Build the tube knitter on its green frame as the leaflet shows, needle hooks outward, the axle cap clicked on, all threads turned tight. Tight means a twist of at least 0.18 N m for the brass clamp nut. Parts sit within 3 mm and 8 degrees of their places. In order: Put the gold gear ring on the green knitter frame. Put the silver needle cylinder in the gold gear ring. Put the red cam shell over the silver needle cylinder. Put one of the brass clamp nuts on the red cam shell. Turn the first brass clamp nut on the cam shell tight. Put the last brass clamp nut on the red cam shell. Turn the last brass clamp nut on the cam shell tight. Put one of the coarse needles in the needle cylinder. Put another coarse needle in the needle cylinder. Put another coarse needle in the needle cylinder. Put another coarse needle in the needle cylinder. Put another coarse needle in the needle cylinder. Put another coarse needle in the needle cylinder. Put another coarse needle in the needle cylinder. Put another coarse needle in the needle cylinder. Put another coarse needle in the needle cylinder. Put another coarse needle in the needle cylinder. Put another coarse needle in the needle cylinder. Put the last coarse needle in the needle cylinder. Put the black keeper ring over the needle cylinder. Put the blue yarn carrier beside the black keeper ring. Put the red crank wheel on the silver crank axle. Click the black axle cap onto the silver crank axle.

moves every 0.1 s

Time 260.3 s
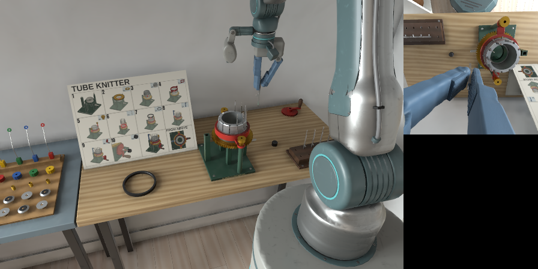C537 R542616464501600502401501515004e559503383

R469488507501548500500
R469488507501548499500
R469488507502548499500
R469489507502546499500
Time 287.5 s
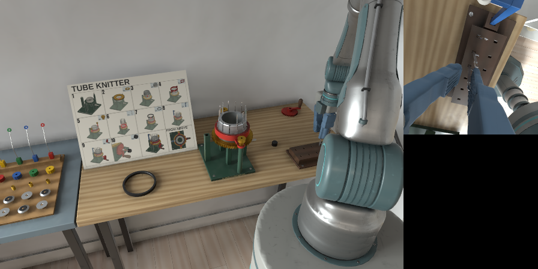C537 R605666461500600499524499403015e588523411

hold
R499499499
R499498499
R499492499
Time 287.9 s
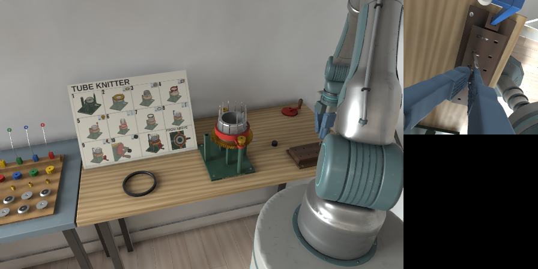C537 R605666461500600499524499403004e588523411

R499483499
R499467499
R499454499
R495442500500502500500
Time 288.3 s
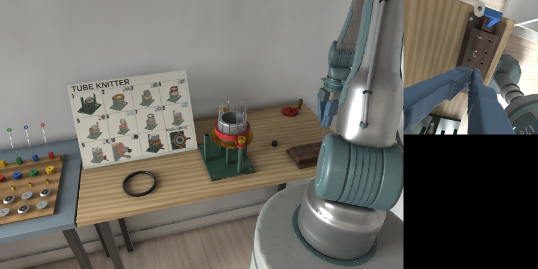C537 R604651461500600499524499403004e585516404

R489438500500505500500
R476441499500511500500
R463449498500517501500
R451462498500523501500
